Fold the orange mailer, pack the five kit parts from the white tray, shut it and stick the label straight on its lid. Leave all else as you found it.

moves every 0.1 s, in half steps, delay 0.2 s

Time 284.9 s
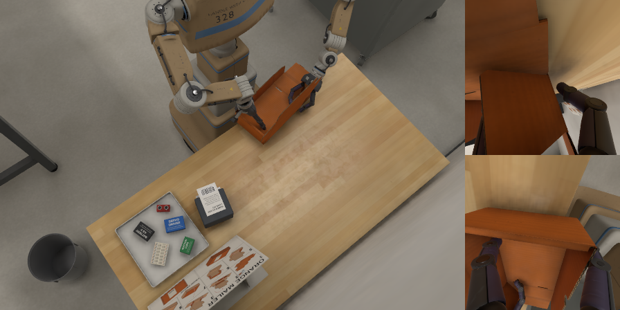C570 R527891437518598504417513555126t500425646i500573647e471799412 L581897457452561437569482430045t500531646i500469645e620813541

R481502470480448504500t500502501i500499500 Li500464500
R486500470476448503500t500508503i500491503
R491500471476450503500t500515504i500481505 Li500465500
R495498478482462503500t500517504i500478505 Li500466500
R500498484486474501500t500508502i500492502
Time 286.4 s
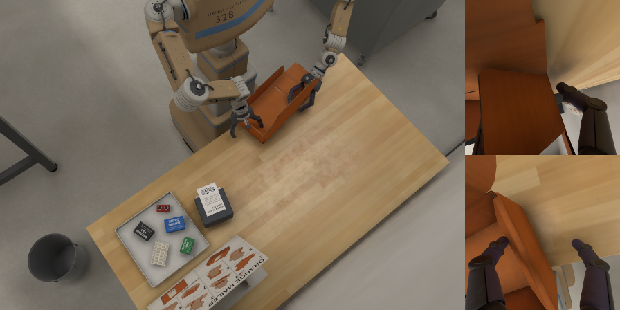C570 R527891423522595480408514463103t500437647i500557649e475792412 L581897457451561438569482429045t500531646i500469646e620813541

R504496495492486501500t500505500i500497500
R505496497492488501500t500506500i500496500
R507496498492488501500t500506500 Li500470502
R508496499493486499500t500506500i500496499
R507498498493486499500t500506500i500496499
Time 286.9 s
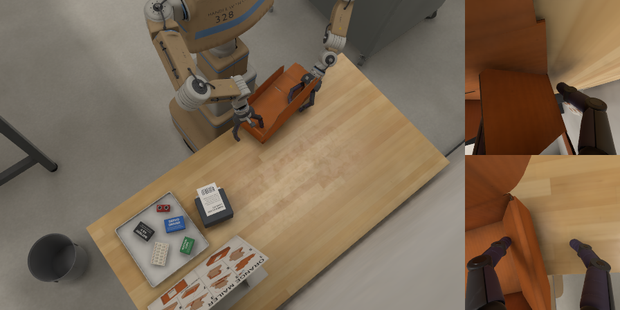C570 R530891422526593475415509447092t500443647i500551649e477791413 L580897457451561438569483429045t500531646i500470646e620813541

R504498498493488502500t500505500i500496499
R507496498493488502500t500507500i500495499
R507496498492488501500t500507500i500495500
R507498498493488499500t500508500i500494500
R506498500493486499500t500508499i500494499
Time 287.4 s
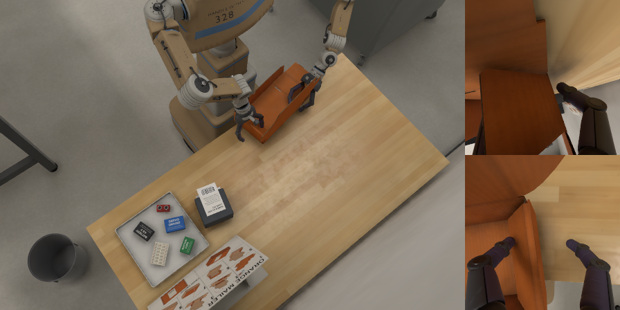C570 R532890421529592472423505437079t500449647i500545647e479791413 L581897457451561438568483429045t500531646i500470646e620813541

R505496497492486501500t500508499i500494499
R505496497492488501500t500508499i500494499
R506498500494492500500t500508500i500494500
R503498503496496499500t500509500i500494499
R503500503t500509500i500494499
